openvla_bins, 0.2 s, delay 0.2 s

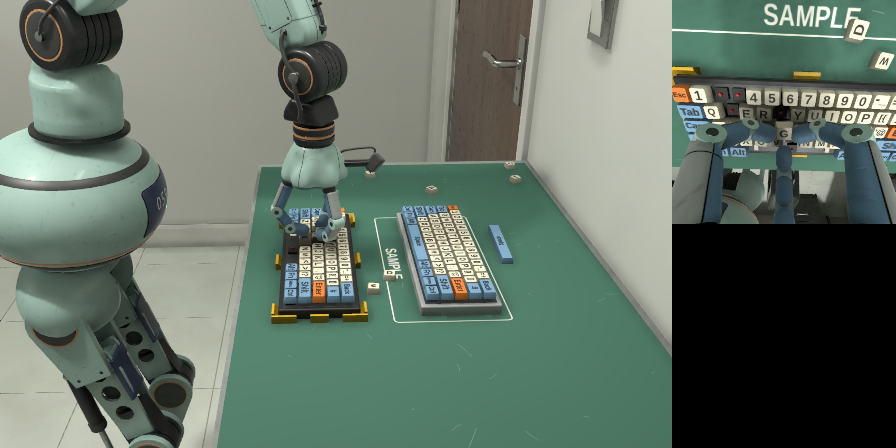R -31 16 1100, 0 90 44, -44 39 -81, 19, tips 0 -18 132, 15 9 132, -14 8 132. Base. Camera 540, 0 -90 -43

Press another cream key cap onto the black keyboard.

126 131 128 128 129 128 32 128 128 128 128 128 128 128 128 128 128 128 128
